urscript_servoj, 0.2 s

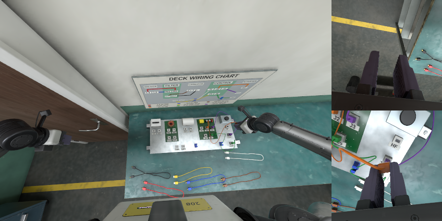R joints 33 85 -73 113 68 -46 -1, 346 -462 177, 15 10 -98, 58 -81 1, 13. L joints 57 97 -75 132 81 -74 36, 300 450 338, 0 0 -100, 0 -100 0, 24. Torso joints 608. Base. Head -4 69. Camera 216 -3 851, 36 -2 -93, -6 -100 0
servoj([0.5839, 1.4750, -1.2703, 1.9652, 1.1819, -0.8056, -0.0247]) # right
rq_move(220) # right
servoj([1.0008, 1.6986, -1.3092, 2.3000, 1.4151, -1.2960, 0.6352]) # left
rq_move(190) # left
set_torso([0.608])
set_base([0.000, 0.000, 0.0000])
set_head([-0.0635, 1.2014])

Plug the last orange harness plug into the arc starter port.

servoj([0.4585, 1.4345, -1.2973, 1.8962, 0.9148, -0.5226, 0.3686]) # right
rq_move(255) # right
set_base([0.000, 0.000, -0.0002])
